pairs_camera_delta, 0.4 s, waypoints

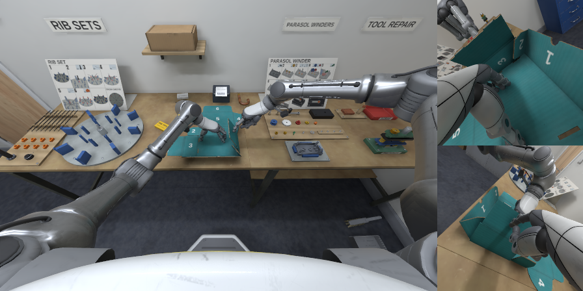R 145 -79 716, -2 62 78, -100 -7 3, 0, tips 27 85 102, 31 120 131, 6 44 71, -10 41 63. L -34 -29 801, 3 61 79, -100 3 2, 104, tips 9 11 132, 25 -112 135, 7 -113 135, -11 -113 131. Base. Head 0 52. Camera 622, 0 -62 -79

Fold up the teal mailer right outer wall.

R: position x=+43 y=-30 z=-36 rotation rx=+0.1 ry=-0.9 rz=+0.8 thumb thumb_x=+0 thumb_y=+0 thumb_z=+0 index index_x=+0 index_y=-1 index_z=+0 middle middle_x=+0 middle_y=+0 middle_z=-1 ring ring_x=+0 ring_y=+0 ring_z=+0 | L: position x=-1 y=+9 z=+8 rotation rx=-0.8 ry=-0.3 rz=+0.5 grip=-11 thumb thumb_x=+1 thumb_y=-5 thumb_z=+1 middle middle_x=+0 middle_y=+8 middle_z=+2
